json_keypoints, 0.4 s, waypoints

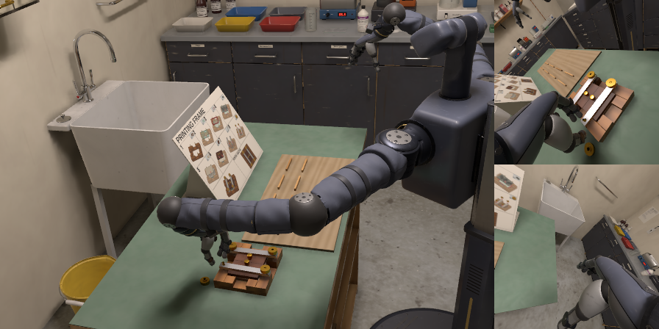R 537 -247 293, 0 0 -100, 100 0 0, 96, tips 15 -12 123, 21 106 124, 4 106 125, -13 107 122, -28 104 102. L 312 634 77, -2 1 -100, -17 98 1, 23, tips 15 -28 124, 23 -66 125, 6 -66 125, -10 -40 66, -21 -39 59. Base. Camera -607 1228 966, 68 -54 -50, -65 -75 -8
{"right": {"points": [537.5, -246.6, 412.7, 479.4, -246.6, 292.7, 595.4, -246.6, 292.6], "thumb": [14.9, -12.0, 123.1], "index": [21.1, 105.6, 124.2], "middle": [3.9, 106.3, 125.3], "ring": [-12.5, 106.7, 121.6], "little": [-28.1, 104.4, 102.2]}, "left": {"points": [314.7, 632.5, 197.4, 308.7, 655.0, 77.7, 316.1, 612.4, 77.1], "thumb": [14.6, -27.6, 123.9], "index": [23.4, -65.8, 125.4], "middle": [5.8, -66.0, 125.4], "ring": [-9.7, -40.2, 65.7], "little": [-21.2, -39.1, 59.3]}, "base": [0.0, 0.0, 0.000]}

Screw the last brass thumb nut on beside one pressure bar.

{"right": {"points": [537.2, -246.7, 412.6, 479.1, -246.7, 292.7, 595.1, -246.7, 292.6]}, "left": {"points": [318.6, 643.8, 208.4, 298.7, 656.6, 88.7, 334.9, 632.5, 88.0], "thumb": [13.9, -26.9, 123.4], "index": [23.4, -65.7, 125.4], "middle": [5.6, -66.1, 125.6], "ring": [-9.8, -41.0, 64.9], "little": [-20.9, -39.1, 59.2]}, "base": [0.0, 0.1, 0.000]}
